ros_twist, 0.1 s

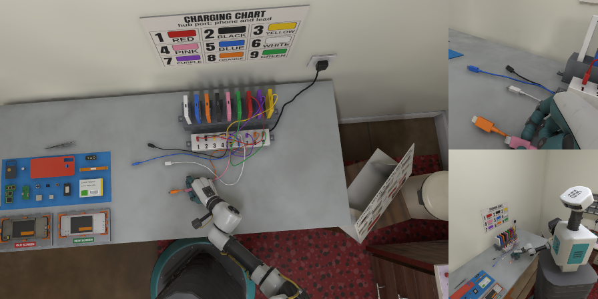R 353 -325 820, 40 36 -84, 87 -45 22, 2, tips 19 35 106, 18 59 107, 6 44 63, -10 42 57, -22 41 51. Base. Camera 206 -383 2091, 13 -11 -99, -69 -72 -1

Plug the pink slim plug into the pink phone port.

twist: {linear: {x: 0.001, y: -0.003, z: 0.016}, angular: {x: 0.00, y: 0.00, z: 0.00}}
gripper: {position: 0.000}
thumb: {thumb_x: 0.000, thumb_y: 0.000, thumb_z: 0.000}
index: {index_x: 0.000, index_y: 0.000, index_z: 0.000}
middle: {middle_x: 0.000, middle_y: 0.000, middle_z: 0.000}
ring: {ring_x: 0.000, ring_y: 0.000, ring_z: 0.000}
little: {little_x: 0.000, little_y: 0.000, little_z: 0.000}
cmd_vel: {linear: {x: 0.000, y: 0.000}, angular: {z: 0.00}}
